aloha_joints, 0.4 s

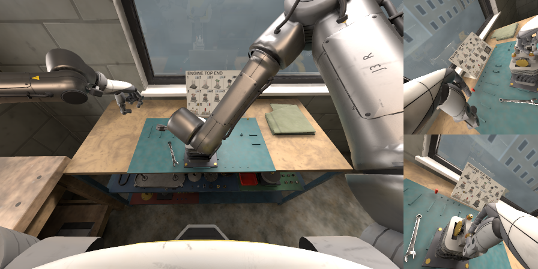R joints 113 25 -115 133 59 -78 155, 493 31 210, 3 1 -100, 96 -29 3, 1, tips 17 37 122, 19 62 124, 7 47 71, -11 44 63. L joints 85 89 -90 129 77 -40 31, 581 287 297, 0 0 -100, -81 58 0, 13, tips 16 -30 123, 18 -72 124, 7 -47 80, -11 -44 71. Torso joints 825. Base. Head 0 50. Camera 133 2 669, 64 0 -77, 0 -100 0
[1.486, 1.559, -1.562, 2.257, 1.342, -0.693, 0.543, 0.13, 0.016, -0.030, 0.123, 0.018, -0.072, 0.124, 0.007, -0.047, 0.080, -0.011, -0.044, 0.071, 1.981, 0.432, -2.003, 2.318, 1.026, -1.358, 2.710, 0.01, 0.017, 0.037, 0.122, 0.019, 0.062, 0.124, 0.007, 0.047, 0.071, -0.011, 0.044, 0.063, 0.825, 0.000, 0.000, 0.000, -0.002, 0.873]

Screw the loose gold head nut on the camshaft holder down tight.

[1.487, 1.556, -1.562, 2.259, 1.337, -0.695, 0.549, 0.12, 0.016, -0.030, 0.123, 0.018, -0.072, 0.124, 0.007, -0.047, 0.080, -0.011, -0.044, 0.071, 1.977, 0.452, -2.023, 2.333, 0.960, -1.331, 2.653, 0.02, 0.018, 0.037, 0.122, 0.019, 0.063, 0.123, 0.007, 0.047, 0.072, -0.011, 0.044, 0.063, 0.825, 0.000, 0.000, 0.000, -0.001, 0.873]
